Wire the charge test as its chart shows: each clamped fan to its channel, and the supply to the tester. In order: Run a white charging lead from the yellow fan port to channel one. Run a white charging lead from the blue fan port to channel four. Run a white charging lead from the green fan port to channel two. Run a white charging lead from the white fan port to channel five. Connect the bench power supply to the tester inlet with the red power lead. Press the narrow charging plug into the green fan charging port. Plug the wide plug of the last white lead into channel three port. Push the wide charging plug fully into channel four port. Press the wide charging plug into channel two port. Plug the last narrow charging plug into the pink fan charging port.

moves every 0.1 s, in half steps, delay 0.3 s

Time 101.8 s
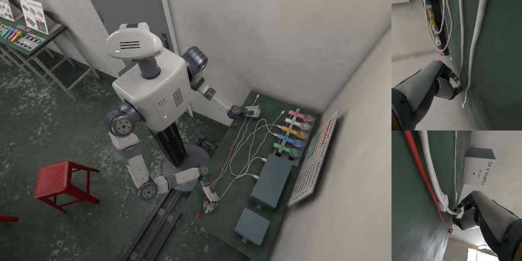C559 R487799298461558428586494449002t509536624i516560626m506545562r490543555l478542550e417733313 L578799462542553574412505547001t514464624i516441625m506455562r489457555l478458551e475737482

Rt500498500i500502500 Lt500502500i500498500
Rt500496500i499504500 Lt500504500i499496500
Rt503491500i499508499m500500502r500499502l500499501 Lt501507500i500494500m500500502r500501502l500501501
Rt504492500i499506499m500499507r500498506l501498505 Lm500503504r501504504l501502505
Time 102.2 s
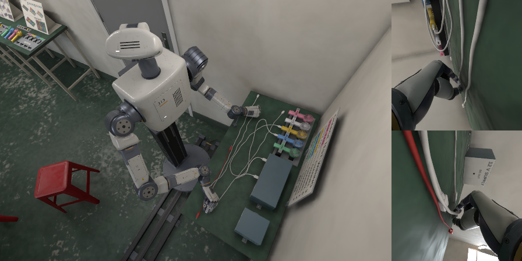C559 R487799298461558428586494449004t508534624i516561626m506545562r490543555l478542550e417733313 L578799462542553574412505547002t514465625i516440625m506455562r489457555l478458551e475737482

Rt505496500i500503499m500499505r500499504l500499504 Lt501503500i500498500m500501505r500501505l500501504
Ri500499500m500499507r500497504l501498504 Lm500501507r500501503l501502504
Rm500500505r500499505l500499504 Lm500500506r500499505l501501504
Rt502500500m500500505l500499504 Lm500499504l501501504
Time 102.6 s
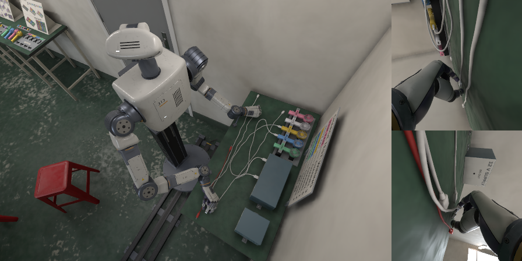C559 R486799298461558428586494449015t511526624i515568625m506544567r490542559l479540553e417733313 L578799462542553574412505547011t515472625i516435625m506456565r490459558l478460553e475737482

Rt501500500r500501503 Lm500500502
Rm500500502r500500502l501500502 Lm500500502r500500502l500500502
R500494500 L500492500
R500482500 L500482500m500500502r500501501
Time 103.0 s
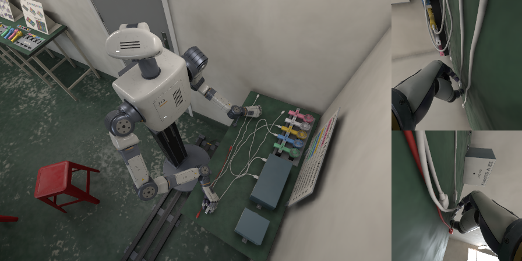C559 R486799298461558428586494449014t515526624i515567626m507544573r490541565l478539559e417733313 L578799462542553574412505547011t515472625i515435625m507456572r490459564l479461559e475737482

R500464500 L500464500r500501501
R500450500 L498448499
R500444500e497484476 L497442497e495488522
R500446500 L497446495
R502454501 L497454495
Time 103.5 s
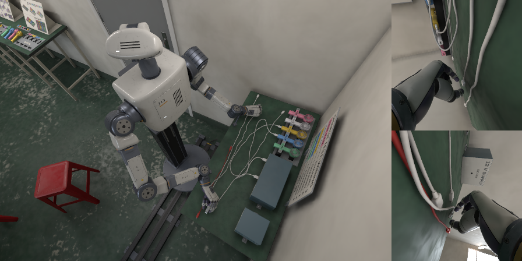C559 R487794298461558428586494449014t515526624i515567626m507543574r490540566l479539560e416732311 L578794462542553574412505547011t515472625i515435625m507457574r490460566l479461560e474736484

R500468500499500502500 L499468497500498500500
R498480499 L499480497
hold
R502498501
